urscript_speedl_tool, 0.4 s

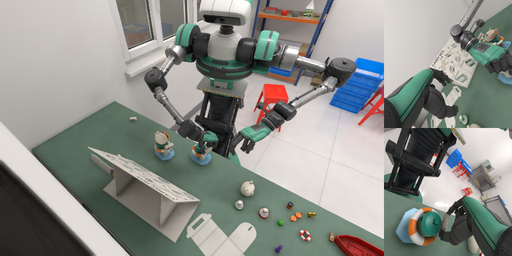R 65 707 603, 12 99 -11, 81 -3 58, 27, tips 15 16 124, 15 72 125, 6 45 62, -10 43 56, -22 42 51. L 179 576 477, -28 92 -26, 89 35 29, 60, tips 15 -9 124, 24 -84 125, 6 -84 125, -10 -40 66, -21 -39 60. Base. Camera 1619, -2 68 73, 100 2 0

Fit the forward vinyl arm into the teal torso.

speedl(in_tool([0.000, 0.000, 0.000, 0.00, 0.00, 0.00]), a=5) # right
rq_move(174) # right
set_thumb([-0.004, -0.047, 0.007]) # right
set_index([-0.005, 0.044, 0.009]) # right
set_middle([0.000, 0.000, 0.000]) # right
set_ring([0.000, 0.000, 0.000]) # right
set_little([0.000, 0.000, 0.000]) # right
speedl(in_tool([0.000, 0.000, 0.000, 0.00, 0.00, 0.00]), a=5) # left
rq_move(96) # left
set_thumb([0.000, 0.000, 0.000]) # left
set_index([0.000, 0.000, 0.000]) # left
set_middle([0.000, 0.000, 0.000]) # left
set_ring([0.000, 0.000, 0.000]) # left
set_little([0.000, 0.000, 0.000]) # left
set_base([0.000, 0.000, 0.000])
